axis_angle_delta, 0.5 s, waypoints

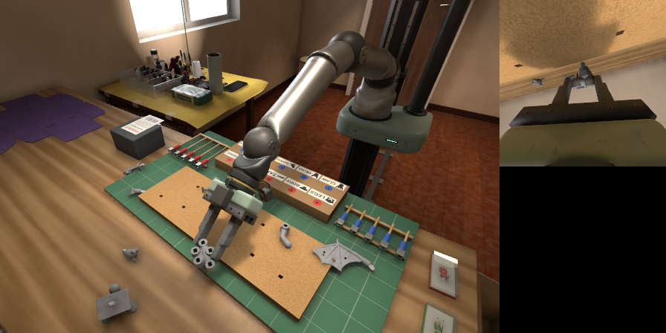R 913 -97 63, 80 -2 -60, 15 97 17, 44. Base. Camera 1122 138 491, -66 -44 -61, -56 83 0

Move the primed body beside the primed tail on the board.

position: -1.9 -2.5 2.5; rotation: 0.81 0.24 -0.53 11.4; gripper: 3.9
base: 0.0 0.0 0.0
